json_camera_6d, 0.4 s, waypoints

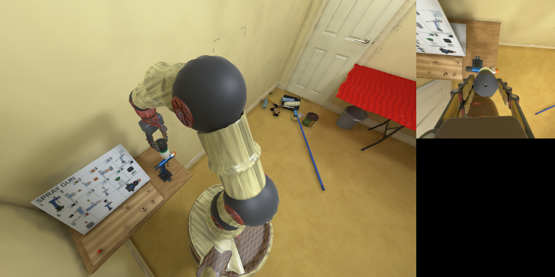R -246 22 771, -1 60 80, 58 -65 49, 56. Base. Camera 951, 0 -60 -80
{"arm": {"position": [-0.246, 0.022, 0.771], "rotation": [-0.815, -0.467, 0.344, 0.580, -0.649, 0.493], "gripper": 0.056}, "base": [0.000, 0.000, 0.000]}

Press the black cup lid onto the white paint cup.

{"arm": {"position": [-0.247, 0.026, 0.776], "rotation": [-0.815, -0.468, 0.343, 0.580, -0.650, 0.491], "gripper": 0.049}, "base": [0.000, 0.000, 0.000]}
